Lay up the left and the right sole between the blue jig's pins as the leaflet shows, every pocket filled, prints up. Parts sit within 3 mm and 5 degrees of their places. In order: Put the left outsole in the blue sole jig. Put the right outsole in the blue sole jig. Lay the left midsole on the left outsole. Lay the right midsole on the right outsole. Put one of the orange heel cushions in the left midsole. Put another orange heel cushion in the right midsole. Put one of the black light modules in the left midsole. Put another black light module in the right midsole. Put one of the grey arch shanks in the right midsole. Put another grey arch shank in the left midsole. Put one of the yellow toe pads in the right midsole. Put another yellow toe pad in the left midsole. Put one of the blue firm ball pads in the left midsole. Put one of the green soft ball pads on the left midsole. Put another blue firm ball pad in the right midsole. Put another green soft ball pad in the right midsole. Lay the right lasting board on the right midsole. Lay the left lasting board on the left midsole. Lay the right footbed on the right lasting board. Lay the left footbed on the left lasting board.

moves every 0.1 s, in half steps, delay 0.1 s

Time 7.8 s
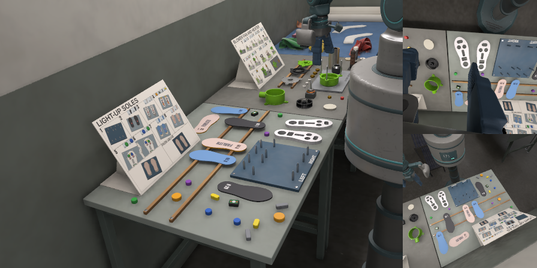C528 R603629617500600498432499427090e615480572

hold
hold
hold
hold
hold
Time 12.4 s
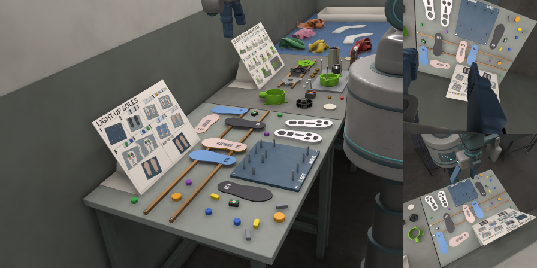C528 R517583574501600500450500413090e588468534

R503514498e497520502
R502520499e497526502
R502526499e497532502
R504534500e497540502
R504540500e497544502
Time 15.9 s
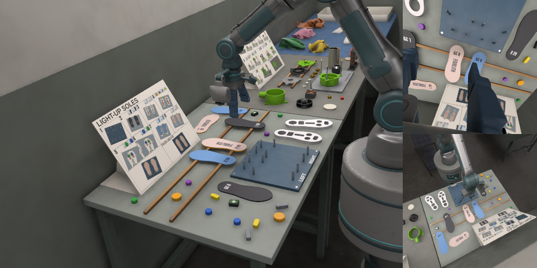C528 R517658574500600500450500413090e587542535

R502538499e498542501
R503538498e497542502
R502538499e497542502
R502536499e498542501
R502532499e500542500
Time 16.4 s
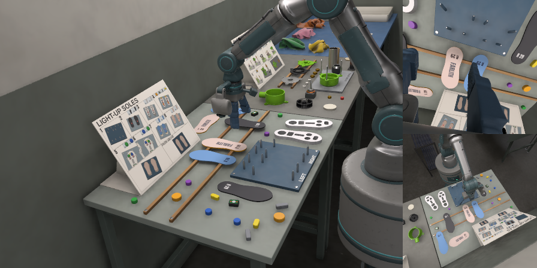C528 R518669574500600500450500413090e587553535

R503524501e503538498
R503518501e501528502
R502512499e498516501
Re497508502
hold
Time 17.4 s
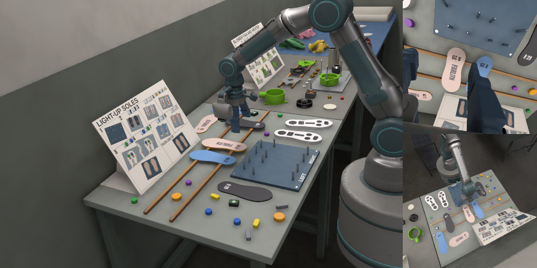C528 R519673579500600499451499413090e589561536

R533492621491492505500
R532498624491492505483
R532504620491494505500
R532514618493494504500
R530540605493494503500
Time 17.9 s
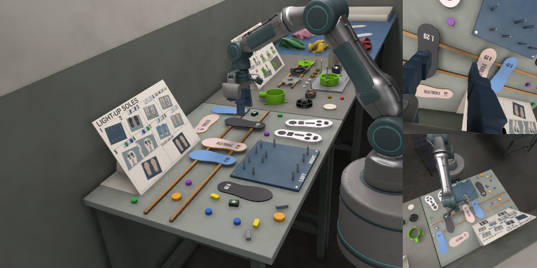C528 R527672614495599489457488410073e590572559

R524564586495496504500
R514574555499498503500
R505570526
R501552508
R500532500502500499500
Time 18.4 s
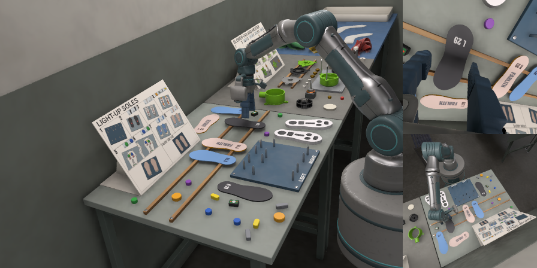C528 R532688631493599484460483410073e587583571

R501514497
hold
hold
hold
hold
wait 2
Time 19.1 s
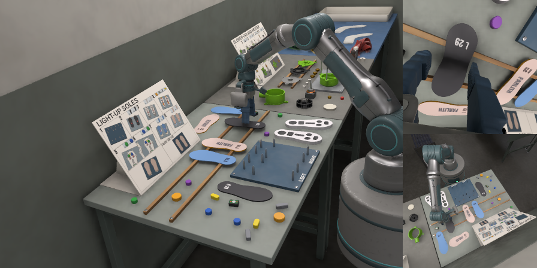C528 R532692631493599485460484410073e586585572

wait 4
R498498496
hold
hold
R501496497
hold
R501498497
R498504496498500501500
R497512497
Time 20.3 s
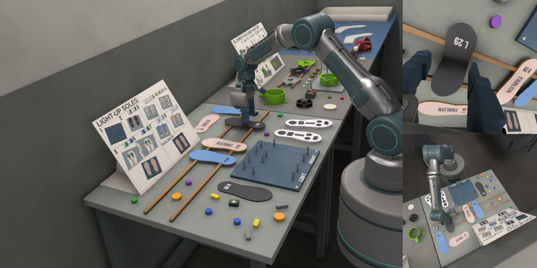C528 R531692631493599485460484410073e586584572

R497516499
R499518498499498498500
R499514498
R499510498
R501504497
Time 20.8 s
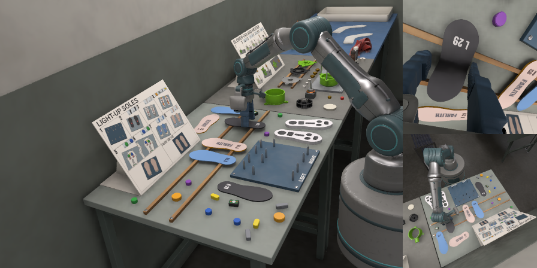C528 R531697631494598483461482410073e585588574

hold
hold
R501498497501500502484
hold
hold
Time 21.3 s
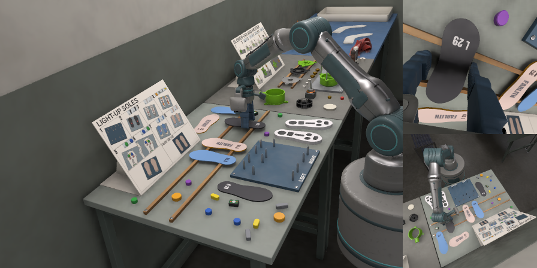C528 R531698631493598484461482410073e585588574

hold
hold
hold
R499496498
hold
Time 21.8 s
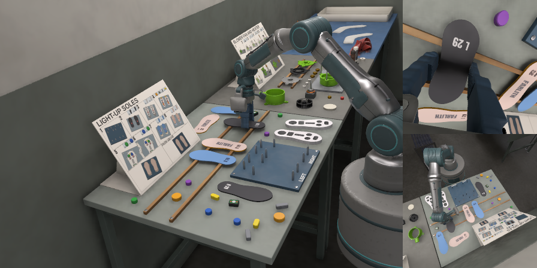C528 R531698631493598484461482410062e585587574

hold
hold
R501474497
R502452495
R505438476
R506440454
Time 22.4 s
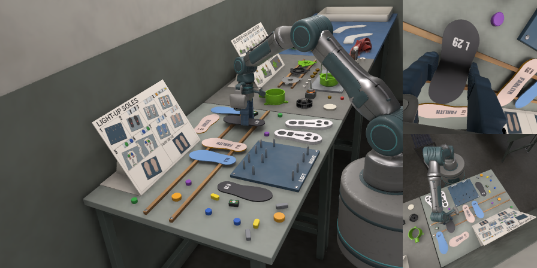C528 R531693630493598484461482410062e586585573

R510452417
R516470389
R517484373
R519492370
R519496372
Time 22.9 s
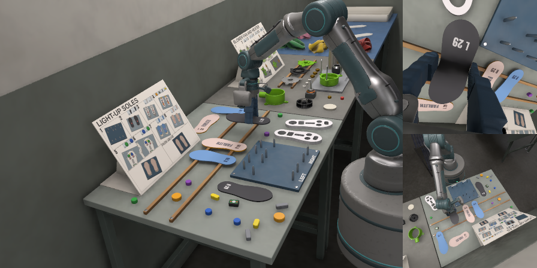C528 R534683607493599485461483409062e592569556

R517498373
R517498373
R518498370
R518498370
R519498372
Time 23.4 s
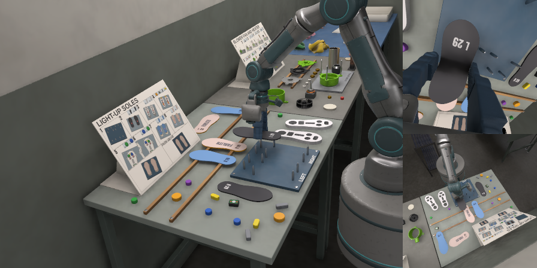C528 R539683572493599485461484409062e599557536

R518500375498500501500
R517502382
R515504398
R511508419
R506512447
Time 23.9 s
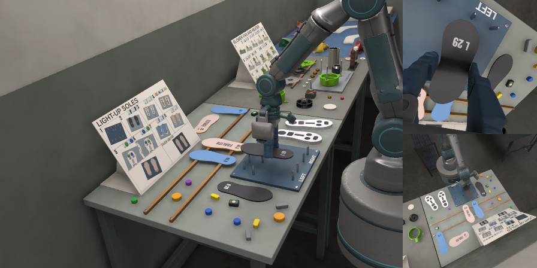C528 R543684540493599486461484409062e607551521

R503514472
R502510490
hold
hold
R502496499
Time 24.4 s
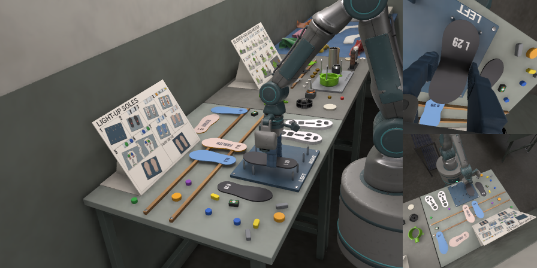C528 R544687533493599484461483410062e606551520

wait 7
R503498501
hold
hold
hold
R504500500504502500500
R504502500508506499500
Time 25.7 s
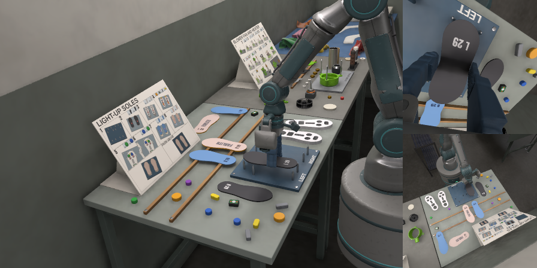C528 R544687533493599484461483409062e606551520

R502508499508506499500
R502518499507506497500
R503526501
R503530501
R502526499
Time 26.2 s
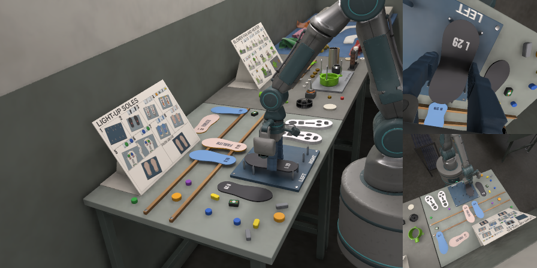C528 R545691533495599491456490411062e603552519

R504522498
R502516499
R502512499
hold
R502500499500500500510
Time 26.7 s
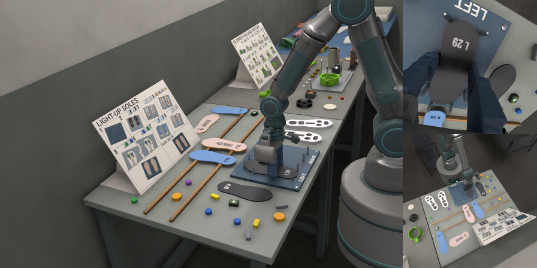C528 R545698533495599491456489411062e598554521

R501498497
R500498496
hold
R501496497
hold
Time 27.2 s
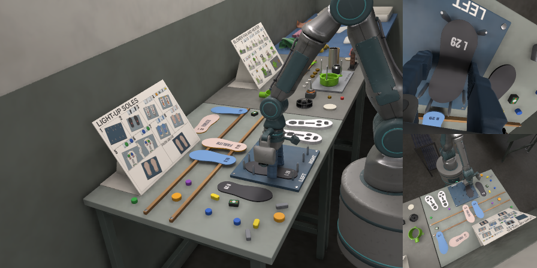C528 R545698532495599491456490411072e598554521

hold
hold
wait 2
R503480501
R500462500501496502500
R495456498501476502500
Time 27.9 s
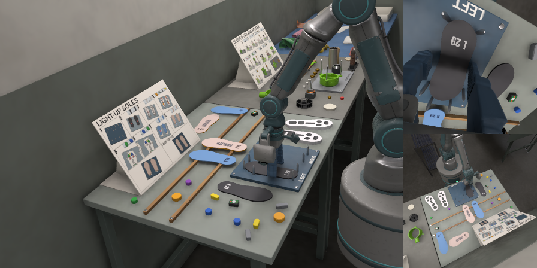C528 R544695532495599491457489410072e599554521

R486458498500450500500
R478468498499426498500
R473478499499412498496
R472486497500406498500
R472490496498404498500
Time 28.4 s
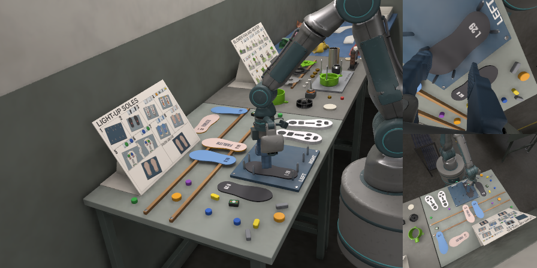C528 R539687532501599489516489402069e601553519

R472494497498404499500
R472496498498406499500
R472496497501406498500
R470496498501406499500
R472498497502406499500
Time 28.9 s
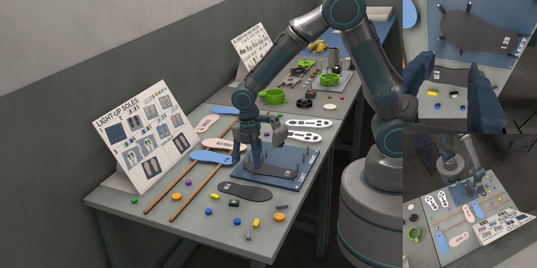C528 R530686531511599494587487453068e592556519

R471500497499406498500
R470502496500404498500
R472502499502404500500
R474506498502406500500
R473508497503412499500
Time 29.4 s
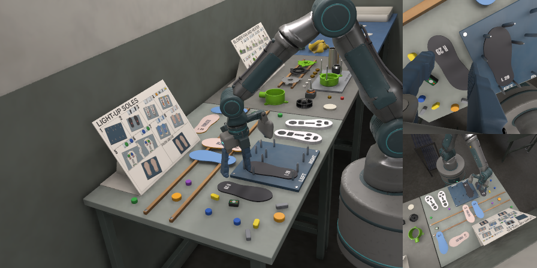C528 R522687531513599506590486540068e585560516

R476512498503424499500
R481516498502438501500
R490520498501458501500
R494518499501476502500
R500510500
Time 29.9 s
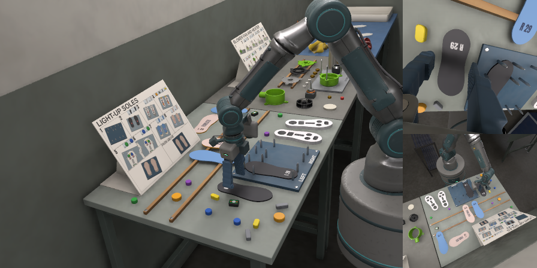C528 R516692530509599513553484583068e580562514

hold
hold
R503498501500500500500
hold
hold
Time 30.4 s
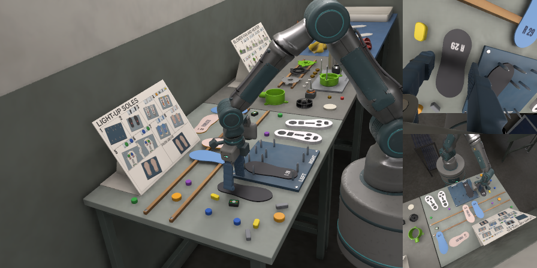C528 R516693530508599514551484585068e579563514

R502496499
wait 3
R501504497
R500510496
R500516496
R501520497498500501500
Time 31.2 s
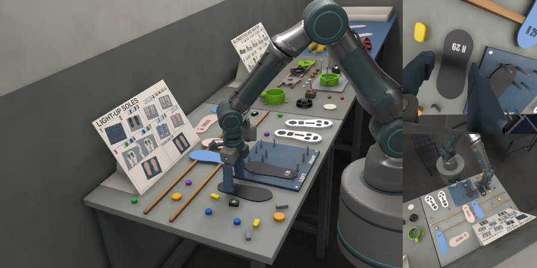C528 R516695529508599514551484584068e578563514

R502520499
R503518501
R502514499
R503510498
R504504500
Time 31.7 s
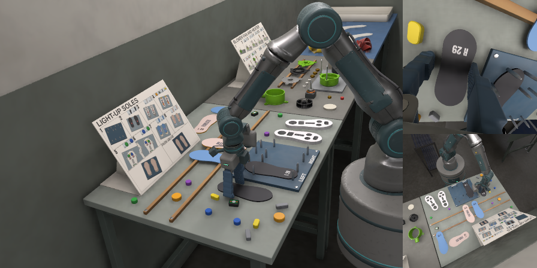C528 R515700529508599513551485585068e575566514

hold
R504502500499500498484
hold
R504502500500500500500
hold
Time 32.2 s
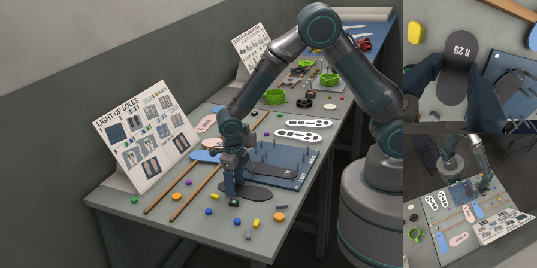C528 R515700529508599512551485585053e575566515

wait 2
R505502504502500499516
R506502506
hold
R508500505
R507490503
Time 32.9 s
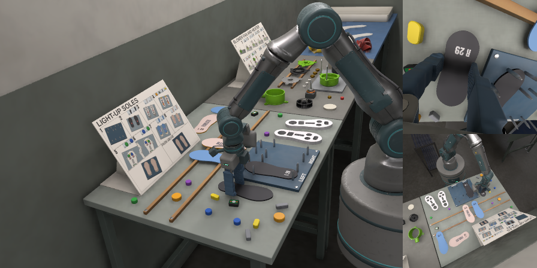C528 R515700529508599512551486585053e575566515

R505478501
R503472501
R503476501
hold
hold
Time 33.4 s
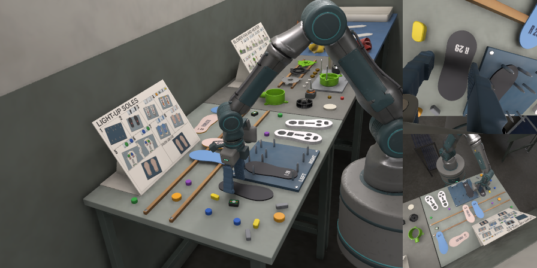C528 R516695530508599513551485585069e578564514

hold
R502496499
hold
hold
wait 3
R503492501491502493500
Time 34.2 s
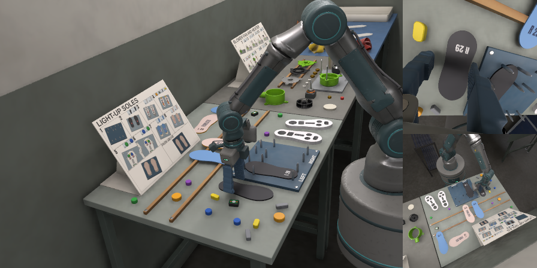C528 R516695529508599513551485585069e578564514

R502488499483502487500
R500494500483502487500
R501502497485502491500
hold
hold
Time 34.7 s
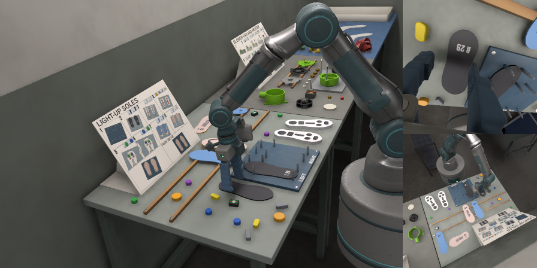C528 R516695529518598500551491585069e574566518

hold
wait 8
R504498502
hold
hold
hold
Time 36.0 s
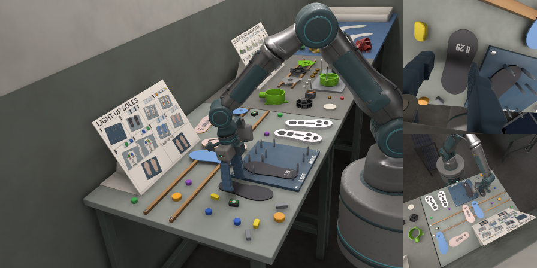C528 R516695529518598500552491585069e574567518

R503498501
R505502504
R506506506499502498500
R508508505
R505508504
R504506502
R504506502
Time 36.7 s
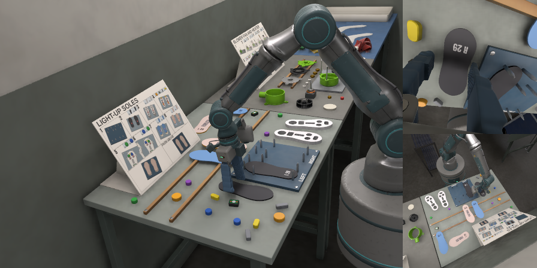C528 R517697530518598499552491585069e573567519

R503506501
R503506501
R503506501
R504508500
R502508499
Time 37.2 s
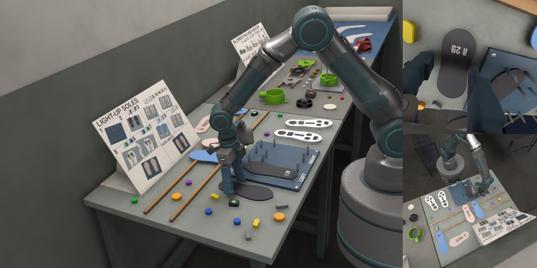C528 R517699531518598499552491585069e572568519

R502506499
hold
R503498501
hold
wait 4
R503498501500502500480
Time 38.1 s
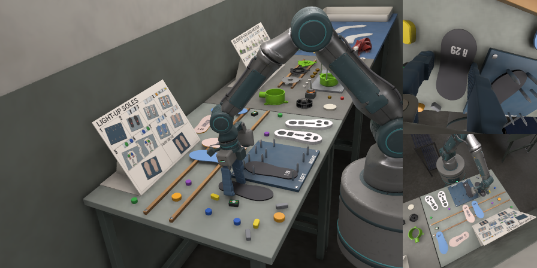C528 R517701530518598499552491585069e571569519

hold
hold
hold
hold
hold
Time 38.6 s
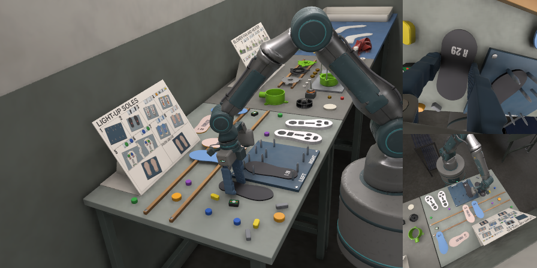C528 R517701531518598499553491584058e571569520

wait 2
R502472499
R504446500502502499500
R513434506500518500500
R523438514500538500500
R534452522500562500500
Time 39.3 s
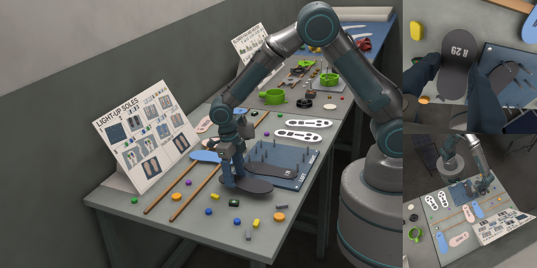C528 R518692531518598499558490581058e577565519

R542466527500580500500
R546478529499586502500
R548484529498588499500
R548490530498588499500
R547492530500586500500
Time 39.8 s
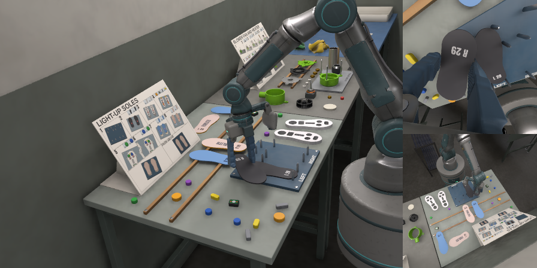C528 R528683538512598487597491522058e589558523

R549494528500586500500
R548496528500588500500
R547498530500588500500
R547496530500586500500
R547496530500586500500
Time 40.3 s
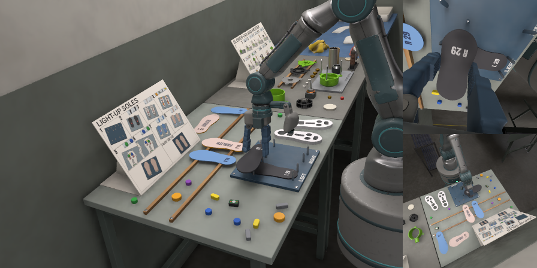C528 R542683547497598482576491435058e605552525

R547498529500588500500
R548500528501588498500
R547500528501586498500
R544500528502584501500
R544502526502580500500
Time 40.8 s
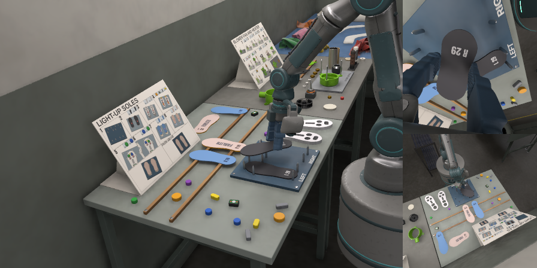C528 R553683554487598489511491401058e614550523

R537504522500568500500
R529506518500554500500
R519510512502538499500
R511510506503522501500
R507504501500510500500
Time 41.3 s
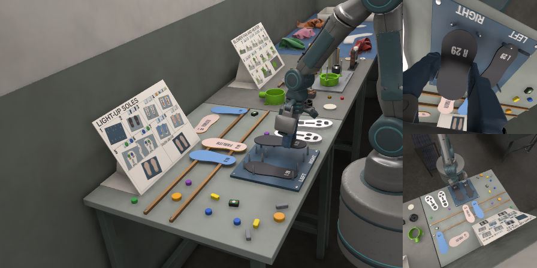C528 R562685560483599499454491412058e619549521

hold
hold
R501498497501500502500
hold
R502498499
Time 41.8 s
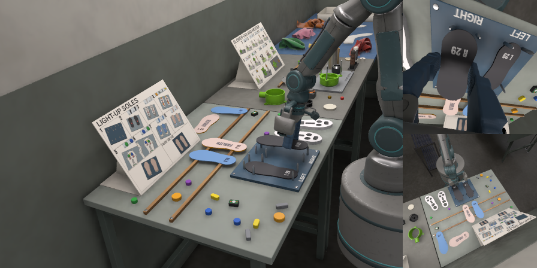C528 R562686560483599500450491414058e619549521

hold
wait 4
R499498498
hold
hold
hold
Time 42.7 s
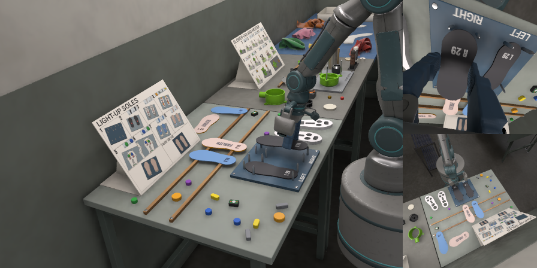C528 R562686560483598500450491414058e619549521

R502500496505500497500
R501502495509500495500
R501508495512500493500
R501516495512500493500
R500524496
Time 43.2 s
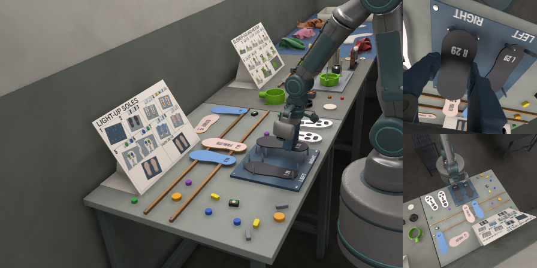C528 R562688560487599507449499414058e618549520

R501530497
R501530497
R501526497
R501520497
R502514499500500500519
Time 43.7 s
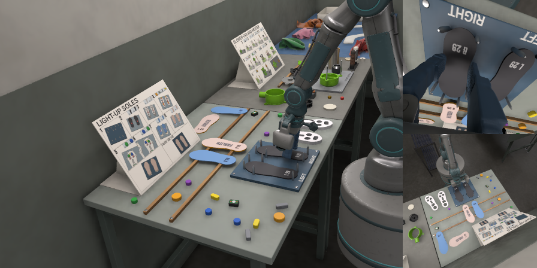C528 R562696559488599509449501414049e612551524

R501506497500500500500
R500500496
hold
hold
R501496497
hold
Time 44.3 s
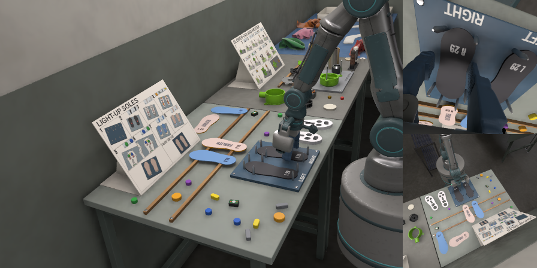C528 R562697559488599509449501414068e609551525

hold
hold
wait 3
R502472499
R501446502
R505436509
